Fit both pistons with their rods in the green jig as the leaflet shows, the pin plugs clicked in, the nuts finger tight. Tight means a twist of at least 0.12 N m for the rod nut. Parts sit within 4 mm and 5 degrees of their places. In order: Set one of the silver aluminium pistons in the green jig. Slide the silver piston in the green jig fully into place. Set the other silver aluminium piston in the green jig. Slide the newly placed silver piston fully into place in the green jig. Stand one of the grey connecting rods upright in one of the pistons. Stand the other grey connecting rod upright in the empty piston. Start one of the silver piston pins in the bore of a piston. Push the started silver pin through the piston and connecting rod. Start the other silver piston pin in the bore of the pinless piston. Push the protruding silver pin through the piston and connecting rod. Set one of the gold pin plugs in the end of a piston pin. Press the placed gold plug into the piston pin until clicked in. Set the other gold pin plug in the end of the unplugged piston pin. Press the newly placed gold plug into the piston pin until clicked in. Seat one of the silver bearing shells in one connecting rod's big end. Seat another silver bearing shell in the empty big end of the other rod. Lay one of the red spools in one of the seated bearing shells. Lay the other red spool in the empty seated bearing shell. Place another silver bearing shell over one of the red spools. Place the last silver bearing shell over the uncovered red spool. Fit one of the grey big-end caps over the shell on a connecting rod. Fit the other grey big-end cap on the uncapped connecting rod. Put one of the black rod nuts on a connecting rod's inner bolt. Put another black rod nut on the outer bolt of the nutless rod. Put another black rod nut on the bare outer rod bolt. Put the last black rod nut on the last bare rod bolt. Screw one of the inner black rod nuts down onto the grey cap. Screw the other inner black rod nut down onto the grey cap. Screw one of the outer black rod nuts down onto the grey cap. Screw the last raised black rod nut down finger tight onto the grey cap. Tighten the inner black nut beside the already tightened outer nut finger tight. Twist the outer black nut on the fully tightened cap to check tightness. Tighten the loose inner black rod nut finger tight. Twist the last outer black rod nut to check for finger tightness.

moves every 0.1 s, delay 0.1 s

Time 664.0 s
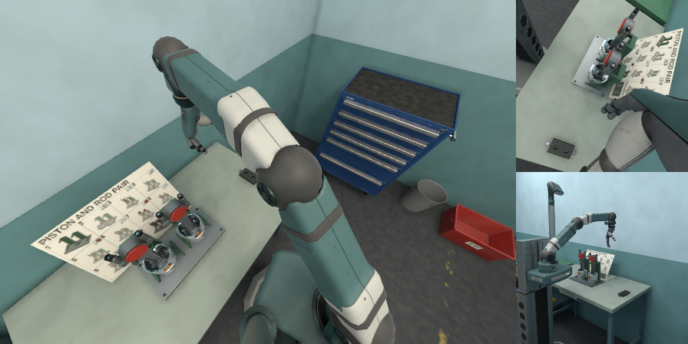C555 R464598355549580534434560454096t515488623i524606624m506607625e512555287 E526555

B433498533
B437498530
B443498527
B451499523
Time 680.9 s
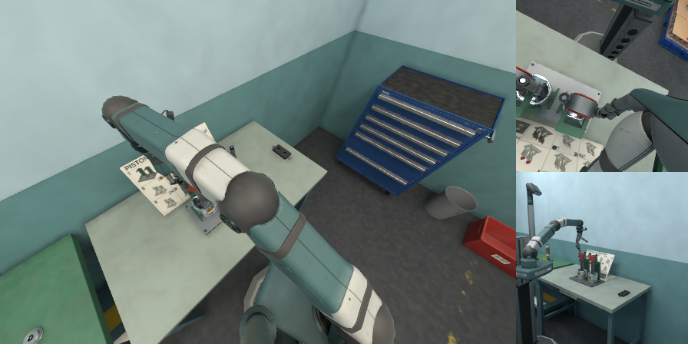C555 R423619342465580549546560435096t515488623i524606624m507606625e497563280 E526555

R497508498500489500500
R505507504500521500500
R511506508500546500500
R515505508500559501500m501506499
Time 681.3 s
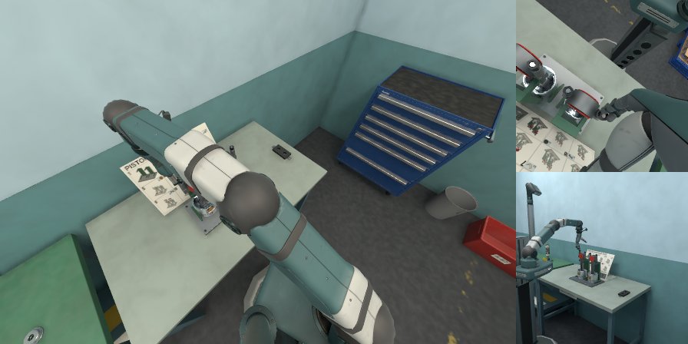C555 R425620342474580554535560428096t515488623i524606624m506601626e497563281 E526555

R516505505501562501500m501508499
R517505501501563501500m501509499
R517505498500563500500m501509500
R516505495500563500500m502510500
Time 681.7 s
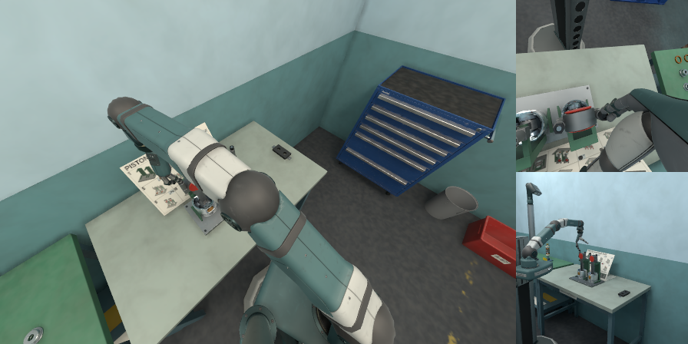C555 R433620342524580555468560427096t515488623i524606624m505602625e497564282 E526555

R514506491500562500500m502510500
R512506488499562500500m502511499
R509506486499562499500m502512499
R505506485499562499500
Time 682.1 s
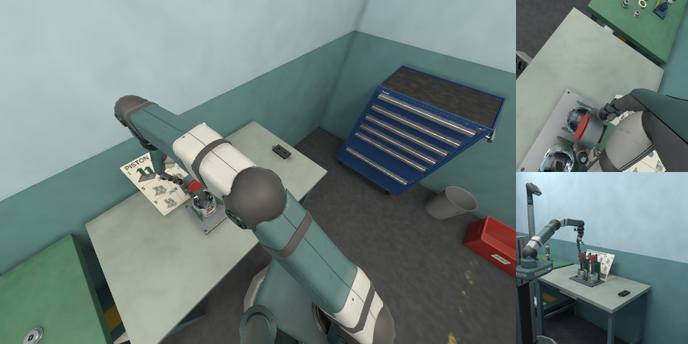C555 R438620336556580519423559477096t515488623i524606624m506604625e500561282 E526555

R502507484498562499500m501511499
R499507484498561499500m501511498
R496507484498560499500
R492507486498560498500m501511498
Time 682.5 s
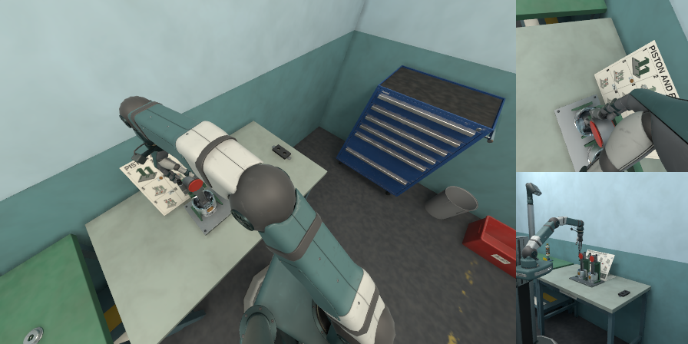C555 R437620329553581476426558535096t515488623i524606624m507606625e502557280 E526555

R489507488497561498500
R487507491497560498500
R486507493498559498500m501510499
R484507496498559498500
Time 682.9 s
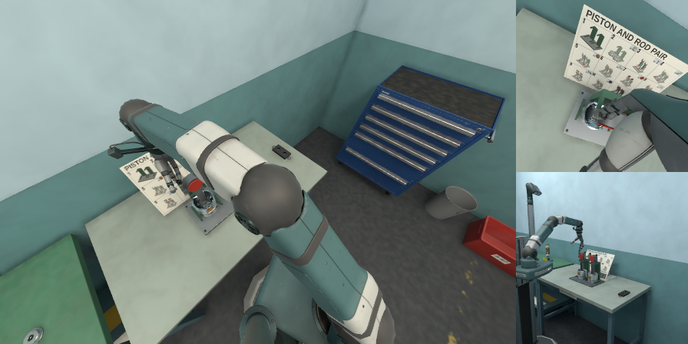C555 R430619323510581442483559579096t515488623i524606624m507607625e504554278 E526555

R483507499498559498500
R484508503498560498500
R485508506498560499500m500509499
R486508509499560499500
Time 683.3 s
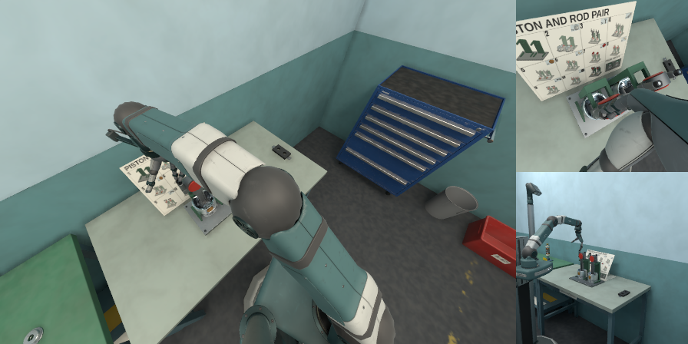C555 R423619325469580448539560570096t515488623i524606624m507607625e503554277 E526555

R488508512499559499500
R491509514499560499500
R493508515500561500500
R497508516500561500500m499509499
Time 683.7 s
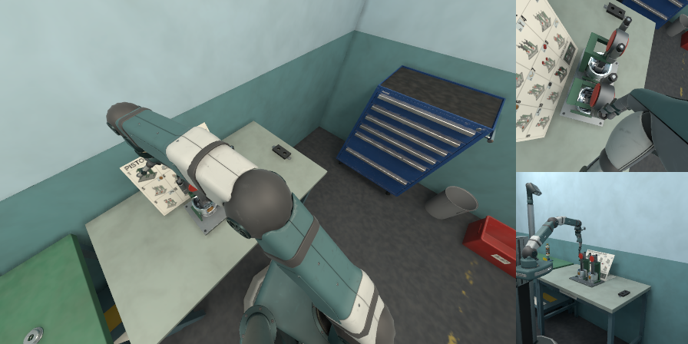C555 R419619332441580492580560510096t515488623i524606624m507606625e500558278 E526555

R499508516501557500500
R500508511501538501500
R498508505501517501500m499509499
Rm499509499
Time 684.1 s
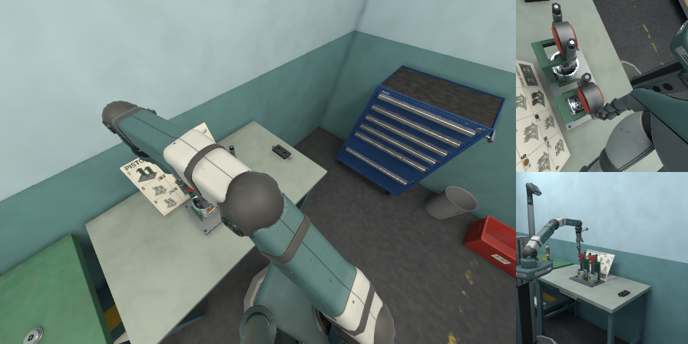C555 R419620337446581524574559467096t515488623i524606624m507606625e497561279 E526555

R497508502
Rm498510499
R497506502
R497501502
R497496500501497502500
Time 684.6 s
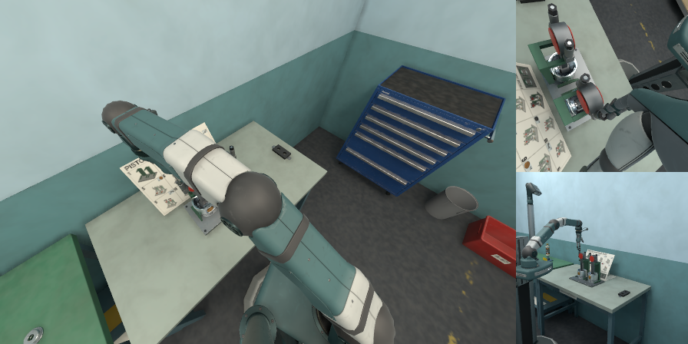C555 R419619337446581524574559467096t515488623i524606624m507606626e497562279 E526555

R497496494501477502500
R498498487501456502500
R500499484500444501500m500502499
R502500484500441500500m500497500
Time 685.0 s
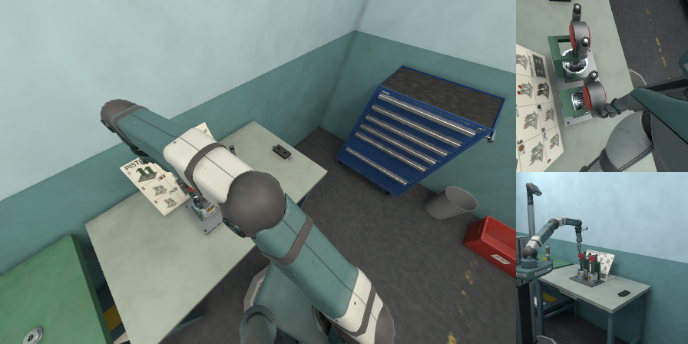C555 R418618333440580501580560499096t515488623i524606624m505615625e500558278 E526555

R505500485500441500500m501493501
R508500486500441501500m501492501
R511499488500441501500
R514500491500442500500
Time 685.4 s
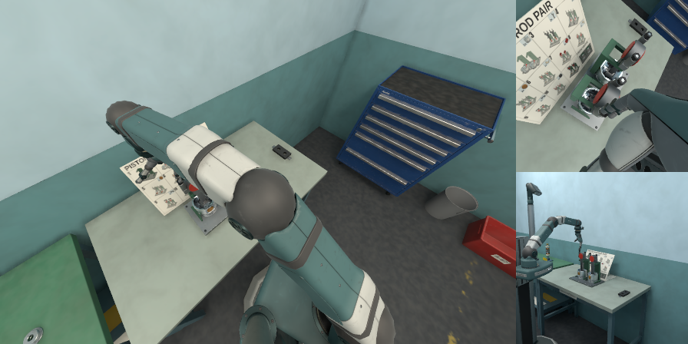C555 R421618325459580456555560558096t515488623i524606624m506608625e502555277 E526555

R516500494500442500500
R516500497500442500500
R516500500500441500500
R516500503500442500500
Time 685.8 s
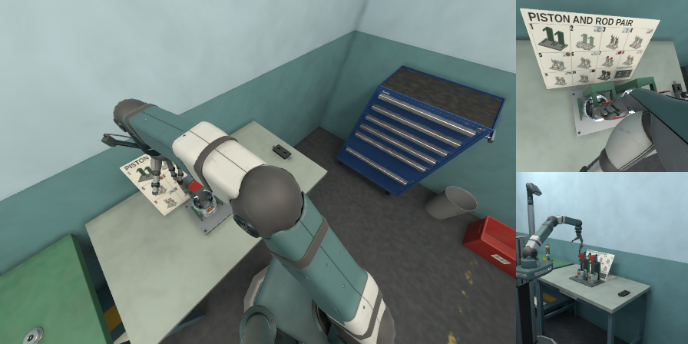C555 R429618322504580440494560580096t515488623i524606624m506606625e504555277 E526555

R515500506500442500500
R514500509500441500500
R511500512500441500500
R509500514500441500500
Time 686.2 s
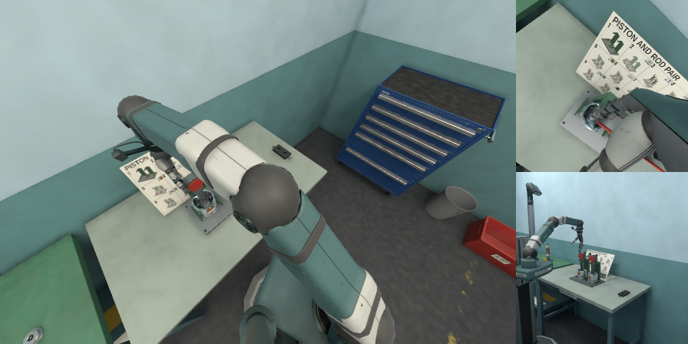C555 R437618326547580463437560550096t515488623i524606624m506606625e503557279 E526555

R506500516500441500500
R503500516500440500500
R499500516500440500500
R495500516500440500500
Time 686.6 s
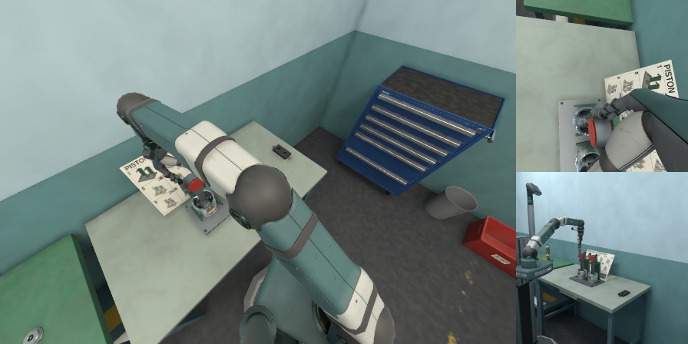C555 R439618334559580510421560487096t515488623i524606624m506606625e500560281 E526555

R492500514500439500500
R489500513500439500500
R486500510500439500500
R485500507500439500500
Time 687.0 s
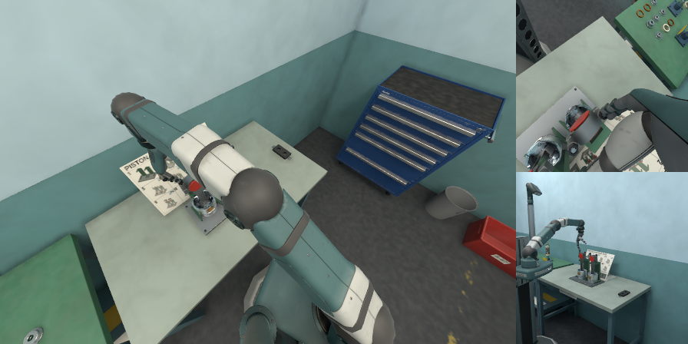C555 R434618342531580552458560432096t515488623i524606624m506606625e497564282 E526555

R484500502500439500500
R483500499500438500500
R484502495500438500500
R486505494500443500500
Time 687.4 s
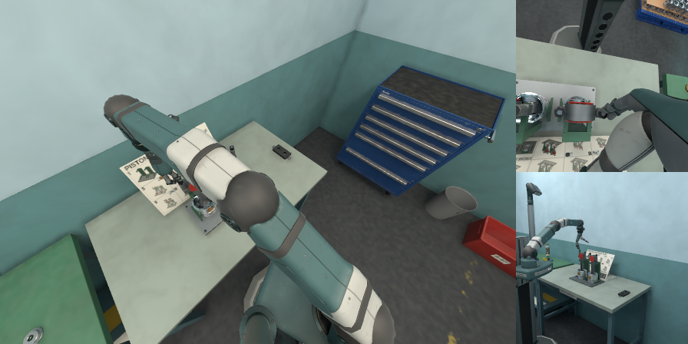C555 R426618343481580557525560424096t515488623i524606624m506606625e497563281 E526555

R491507495500463500500
R497508498500489500500
R505508503500521500500m500502500
R511507508500546500500m501504500
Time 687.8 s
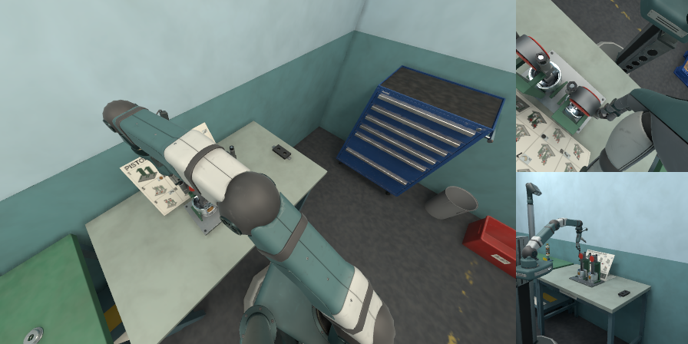C555 R422620341461580545552560440096t515488623i523605625m506603625e497563280 E526555

R514506508500559501500
R516505506501563501500m502508500
R517505501501563501500m501509500
R517506498500563500500m502510500
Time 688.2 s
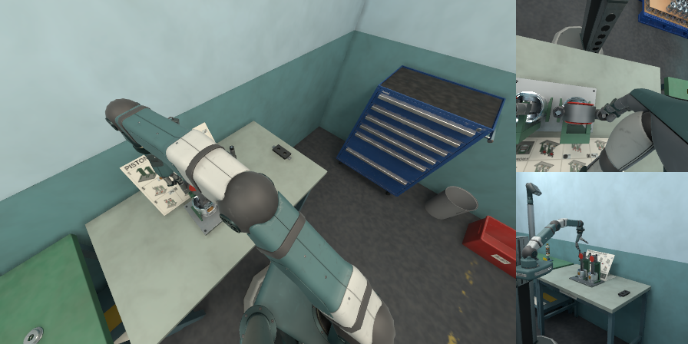C555 R430620343505580560493560421096t515488623i524605624m506601625e497564282 E526555

R516506495500562500500m502511499
R514506492500562500500i500501500m502512499
R512506488499562500500m502513499
R510506486499562499500
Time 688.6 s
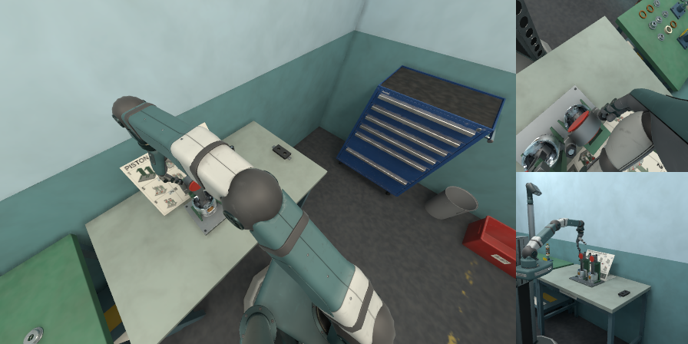C555 R437620339548580536434560454096t515488623i524606624m506602626e499561282 E526555

R506506485499561499500m502513498
R502507484498561499500m502512498
R499507484498561499500m502512498
R496507484498561499500
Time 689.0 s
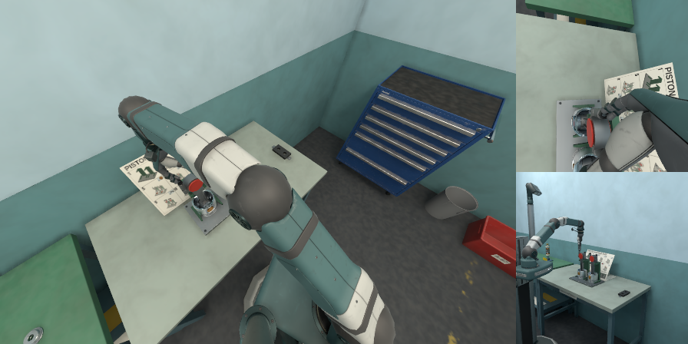C555 R438620331557581488421558519096t515488623i524606624m507605625e502557280 E526555

R492507486498560498500m501512498
R489507488497560498500
R486508491497560498500
R485508493498559498500
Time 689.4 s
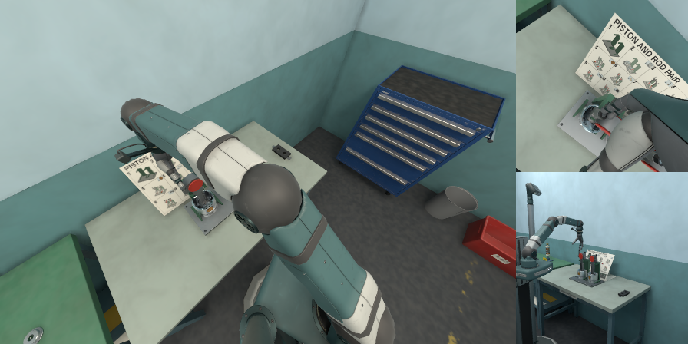C555 R433620324528581449460558571096t515488623i524606624m507607625e504554278 E526555

R484508496498559498500
R484508499498559498500
R484509502498559498500
R484509506498560498500m500509499
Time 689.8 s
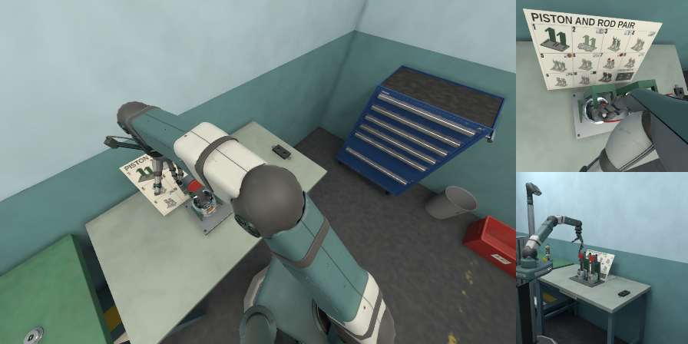C555 R425620324480580444523560577096t515488623i524606624m507608625e503554277 E526555

R486509509498560499500
R487509512499560499500
R491509514499560499500
R493509515500560500500m499509499
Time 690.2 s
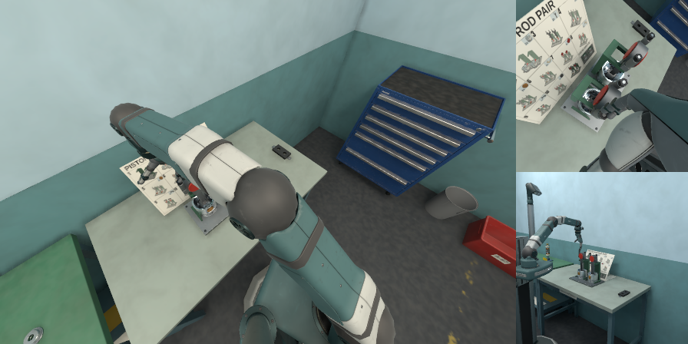C555 R419620329445580475572560534096t515488623i524606624m507607625e500557278 E526555

R497509516500561500500
R499508516501558501500
R499508511501538501500
R498508505501516501500m499510499
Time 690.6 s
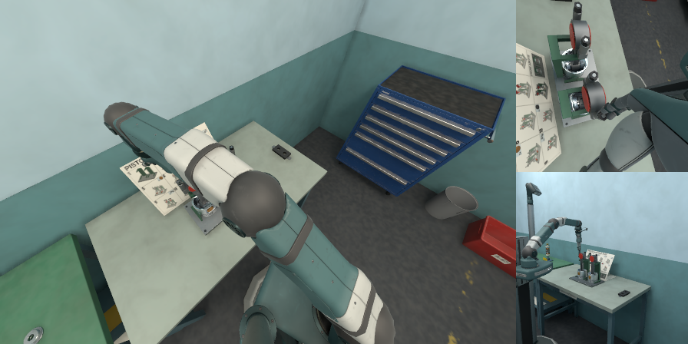C555 R419620337444580521575559472096t515488623i524606624m507606625e498561279 E526555

hold
R497508502
R497507502m498510499
R497502502
R497497501501497502500m498510499
